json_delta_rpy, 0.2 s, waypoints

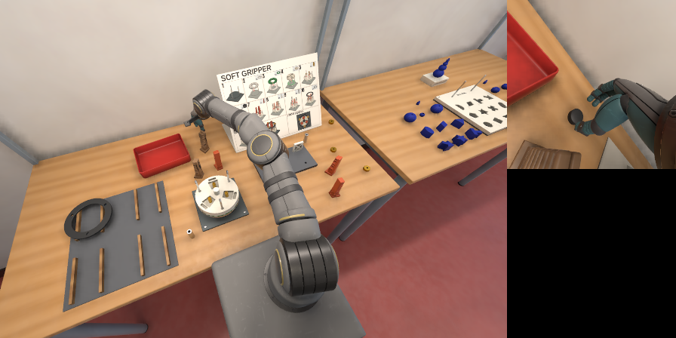R 716 87 46, 0 0 -100, 98 18 0, 43, tips 12 11 105, 18 67 105, 3 67 105. Base. Camera 9 131 662, 55 -23 -80, -38 -93 0

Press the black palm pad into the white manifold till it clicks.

{"arm": {"position": {"x": -0.1, "y": -0.1, "z": -3.0}, "rotation": {"roll": -0.1, "pitch": -0.1, "yaw": 0.0}, "thumb": {"thumb_x": 0.4, "thumb_y": 0.5, "thumb_z": 0.3}, "middle": {"middle_x": 0.3, "middle_y": -0.6, "middle_z": -0.6}}, "base": {"forward": 0.0, "left": -0.1, "turn_left": 0.0}}
